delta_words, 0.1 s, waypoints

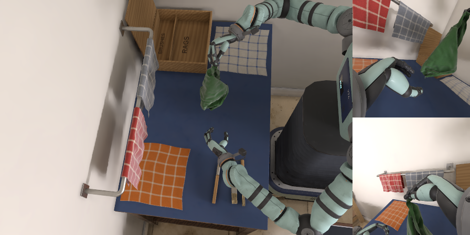R 51 995 611, -21 49 -85, -97 -21 12, 0, tips 12 46 102, 18 37 103, 3 45 108. L 57 1223 438, 23 42 88, 95 9 -30, 41, tips 13 -13 104, 17 -66 105, 3 -66 105. Base. Camera 1364, -8 92 38, 100 9 0

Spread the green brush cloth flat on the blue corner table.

R right 1 down 2 away 1 tipaway 0t506526484i497483490m502484491 L down 1 tipaway 0t500500500i500499500m500500500 B500500500
